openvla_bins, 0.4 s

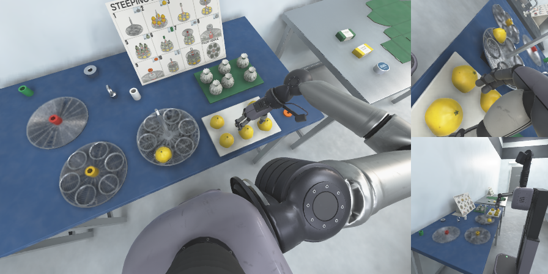R 159 -45 624, 0 39 92, -97 23 -9, 69, tips 12 -2 105, 20 80 105, 5 80 105, -8 34 55. Base. Head -24 67. Camera 644, 0 -39 -92

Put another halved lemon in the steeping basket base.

127 134 145 128 128 128 218 128 128 128 128 128 128 128 128 128 128 128 128 128 128 128 128 128
